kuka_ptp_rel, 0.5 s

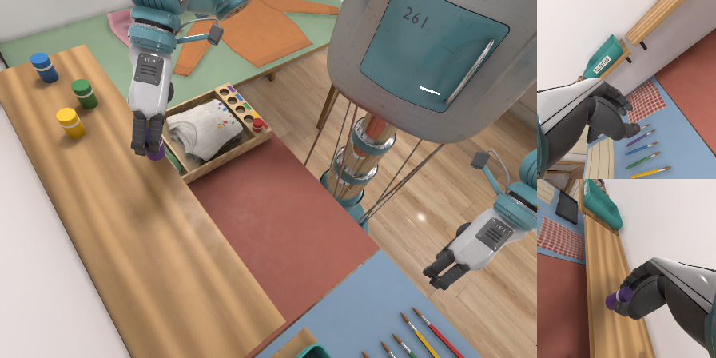R joints 34 37 -13 101 48 -76 -12, 539 -288 420, 19 -4 -98, 85 51 15, 25, tips 15 27 124, 21 66 125, 4 67 125. L joints 27 56 -48 131 23 -71 53, 402 216 334, 8 -1 -100, -98 17 -8, 28, tips 15 -25 124, 21 -68 125, 4 -69 125. Torso joints 518. Base. Camera 740 12 866, -48 -21 -85, -55 83 11

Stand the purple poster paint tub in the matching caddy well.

R: PTP_REL {A1 -21.44, A2 9.55, A3 14.58, A4 16.40, A5 4.76, A6 2.70, A7 4.62}
R: GRIP(10.2)
L: GRIP(28.0)
